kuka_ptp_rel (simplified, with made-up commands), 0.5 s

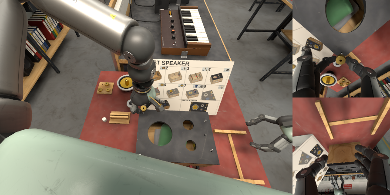R joints 111 91 -119 113 -73 30 -73, 363 -371 963, -6 57 -82, -99 -11 -1, 70, tips 0 -45 145, 23 44 147, 0 43 147, -23 43 147. L joints 114 24 -111 133 -68 9 158, 361 84 990, 0 0 -100, -78 62 0, 20, tips 0 19 144, 23 -85 143, 0 -19 146, -23 -77 145. Torso joints 762. Base. Camera 121 14 1474, 52 12 -85, 23 -97 0

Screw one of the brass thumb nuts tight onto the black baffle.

R: GRIP(70.9)
L: PTP_REL {A1 -1.41, A2 -0.12, A3 -0.95, A4 -0.07, A5 0.29, A6 -1.94, A7 -0.26}
L: GRIP(5.3)
